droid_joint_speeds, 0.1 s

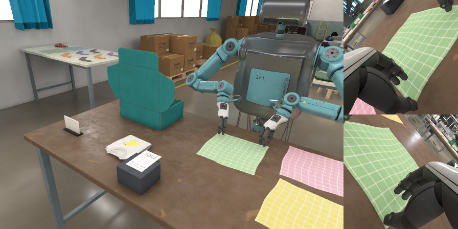R joints 21 43 -53 135 6 -75 48, 375 -130 832, 8 3 -100, 94 32 9, 42, tips 15 19 125, 23 75 127, 3 76 126. L joints 50 42 -87 135 4 -81 74, 361 87 832, 9 -3 -100, -94 32 -9, 41, tips 15 -20 126, 23 -74 127, 3 -77 127. Torso joints 301. Base. Camera 1413 230 1395, -76 -50 -42, -56 83 3

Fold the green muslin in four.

[0.11, 0.03, -0.03, -0.06, 0.21, 0.07, -0.21, 0.38, 0.000, 0.000, 0.000, 0.000, 0.000, 0.000, 0.000, 0.000, 0.000, 0.10, 0.03, -0.01, -0.04, 0.18, 0.15, -0.21, 0.39, 0.000, 0.000, 0.000, -0.004, -0.018, -0.009, -0.001, -0.016, 0.000, 0.000, 0.000, 0.000, 0.00]
